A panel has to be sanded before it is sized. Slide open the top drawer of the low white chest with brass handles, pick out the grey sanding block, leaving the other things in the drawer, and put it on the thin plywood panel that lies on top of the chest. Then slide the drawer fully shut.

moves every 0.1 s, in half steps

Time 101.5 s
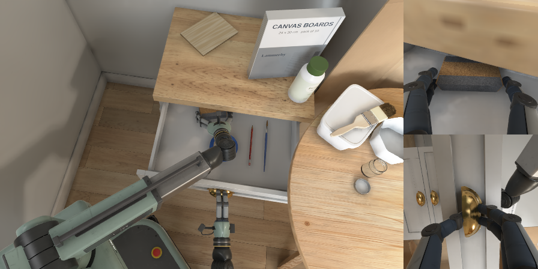C567 R527746297500499600500400499011t500489643i512517646m488516644e512731223 L521746379488555583599500514118t500567648i512432648m488431648e509707315

Lt500492502i500507502m500507502
Lt500493501i500506501m500508501
Lt500494500i500506500m500508501
Lt500495501i500507501
Lt500493500i500509501m500508501
Lt500492500
Li500510501m500509501
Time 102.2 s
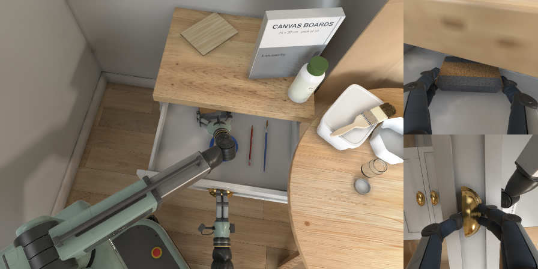C567 R527746297500499600500400499011t500489643i512517646m488516644e512731223 L521746380487555583599501515107t500560648i512437649m488436648e509707315

Lt500491501i500510501
Lt500491501i500511501m500509501
Lt500490501m500509501
hold
L501494489
L502484470
L500470443502502499500
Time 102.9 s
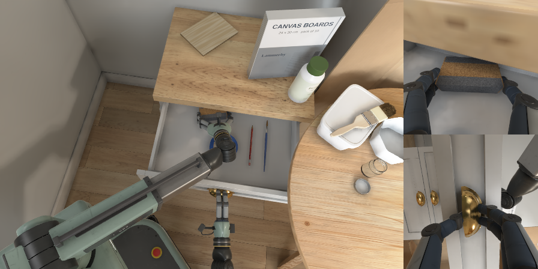C567 R527746297500499600500400499011t500489643i512517646m488516644e512731223 L521745377488555583599500514106t500560647i512438648m488438648e509707314

Rt500521488i500477488m500492501 L493456418503504500500
L486444403503508500500
L475432399503512500500t500488501i500511501m500509501
L468416413503516500500
L461400433506518501500
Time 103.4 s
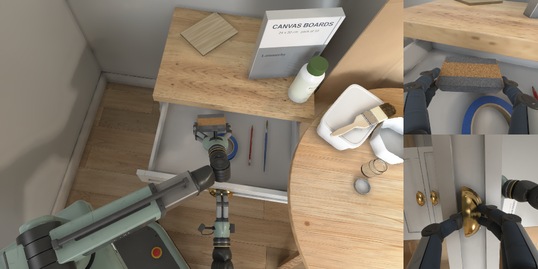C567 R527746297500498600500400498011t500489643i512517646m488516644e512731223 L517732358494553585600500506105t500561647i512438648m488438647e500697296

L458390470506518501500
L459386507506516501500
L465392546504516499500
L472404577504514499500
L481424600504514499500
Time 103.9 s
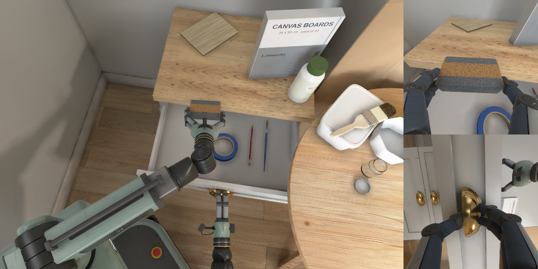C567 R527746297500498600500400498011t500489643i512517646m488516644e512731223 L510710364505551586600500495106t500561647i512438648m488438647e487681295

Ri500476487 L490444614506512501500
L497460623504512502500
L501472628504512499500
L501482631504512499500
L499488632504512499500
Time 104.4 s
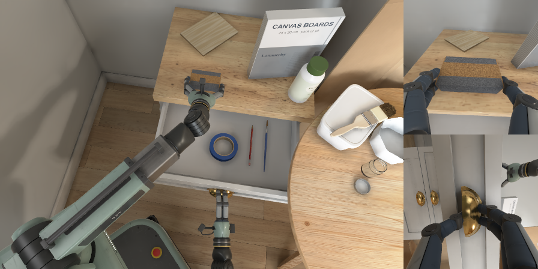C567 R527746297500499600500400499011t500489643i512517646m488516644e512731223 L510703390512548587599500486106t500560647i512438647m488438647e485675317

L496492632503510500500
L493496632503510500500
L493498632503508500500
L492500633504508499500
L493502632503508497500
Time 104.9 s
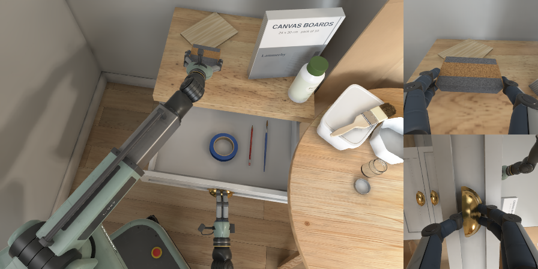C567 R527746297500498600500400498011t500489643i512517646m488516644e512731223 L509702418518547587598500479106t500560647i512438647m488438647e484675342

L493506632502508499500
L495506627502506499500
L499508622503506500500
L498508612
L498508599502504499500
